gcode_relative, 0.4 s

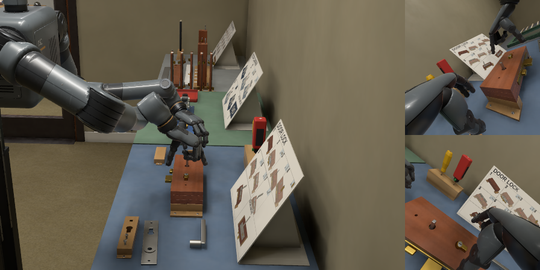R 535 35 133, 0 1 -100, 100 0 0, 70, tips 17 -12 122, 29 105 124, 6 44 78, -13 40 67. L 547 292 90, 18 -32 -93, -76 56 -33, 64, tips 17 -6 124, 27 -87 125, 6 -87 124, -13 -40 67. Base. Camera 586 -1481 826, 0 93 -37, 100 1 3

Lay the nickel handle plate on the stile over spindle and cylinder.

T1 G91 G1 X1.9 Y-2.9 Z3.3 A-0.2 B-0.1 C2.0 S66.8
T1 M100 (thumb) -0.2 2.9 0.4
T1 M100 (index) 0.1 -3.2 1.1
T2 G91 G1 X0.0 Y0.0 Z0.0 A0.0 B0.0 C0.0 S64.4
